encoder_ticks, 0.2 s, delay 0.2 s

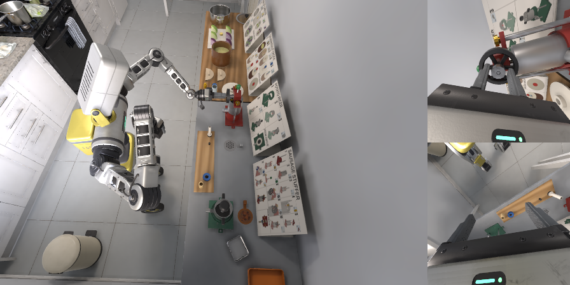R joints 121 40 -75 124 -50 103 -58, 260 -120 380, 0 1 -100, 50 87 1, 110. L joints 97 49 -129 96 -37 -47 -159, 644 247 234, 99 -17 0, 8 46 -88, 38. Torso joints 471. Base. Camera 436 -575 1161, 9 47 -88, 99 -14 3
3424,2504,1190,3459,1477,3216,1386,110,3146,2609,585,3143,1625,1509,243,38,471,0,0,2048

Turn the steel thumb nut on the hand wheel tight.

3424,2504,1190,3459,1477,3216,1386,110,3078,2640,685,3141,1615,1541,483,36,471,0,0,2048
